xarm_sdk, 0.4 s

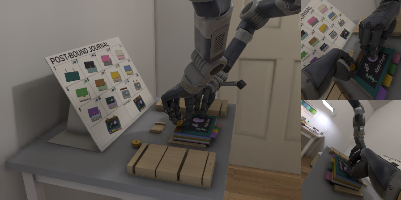R 398 -38 54, 12 70 -70, 13 69 71, 9, tips 16 37 123, 24 61 125, 6 61 126, -10 40 66, -21 39 60. L 449 37 56, 0 0 -100, -82 57 0, 17, tips 17 -29 124, 25 -61 126, 7 -61 125, -10 -41 57, -21 -41 52. Base. Camera 280 813 414, 30 -89 -34, -95 -31 -3
right.set_servo_cartesian([397.8, -38.1, 53.6, 134.5, -0.5, 170.0])
right.set_gripper_position(82)
right.move_thumb(15.6, 36.6, 123.2)
right.move_index(23.5, 60.9, 125.2)
right.move_middle(6.3, 60.7, 125.7)
right.move_ring(-9.6, 40.4, 65.7)
right.move_little(-21.4, 39.3, 59.5)
left.set_servo_cartesian([448.5, 36.9, 56.4, -179.9, 0.3, -124.9])
left.set_gripper_position(151)
left.move_thumb(16.9, -29.2, 123.9)
left.move_index(24.5, -61.4, 125.7)
left.move_middle(6.6, -61.1, 125.3)
left.move_ring(-10.1, -41.3, 56.9)
left.move_little(-21.5, -40.9, 51.7)
base.move(0.0, 0.0, 0.0)

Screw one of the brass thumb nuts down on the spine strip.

right.set_servo_cartesian([397.9, -39.1, 44.8, 135.3, -0.3, 169.8])
right.set_gripper_position(349)
right.move_thumb(13.6, 7.1, 126.2)
right.move_index(23.5, 61.1, 125.3)
right.move_middle(6.3, 60.9, 125.8)
right.move_ring(-9.7, 40.5, 65.1)
right.move_little(-20.4, 39.3, 59.5)
left.set_servo_cartesian([448.4, 36.2, 56.2, -179.9, 0.1, -139.4])
left.set_gripper_position(18)
left.move_thumb(15.1, -44.6, 119.0)
left.move_index(22.1, -52.1, 122.5)
left.move_middle(5.8, -53.0, 121.7)
left.move_ring(-10.2, -42.4, 55.8)
left.move_little(-21.4, -41.6, 50.9)
base.move(0.0, 0.1, 0.0)
